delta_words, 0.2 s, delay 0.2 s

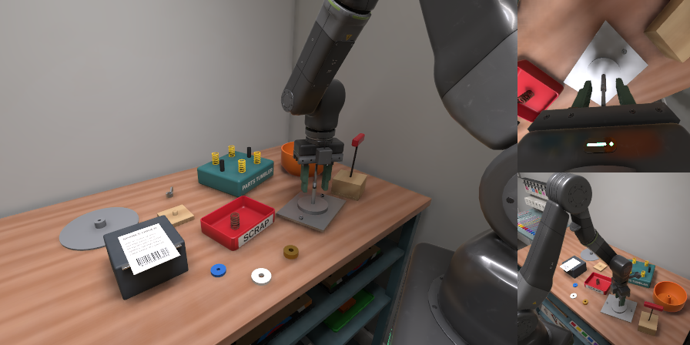R 145 328 630, 0 100 0, 98 0 19, 44. Base. Camera 402, 0 42 91, 100 0 0

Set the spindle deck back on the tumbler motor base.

R up 1 near 1 tipaway 0 close 40 B500500500
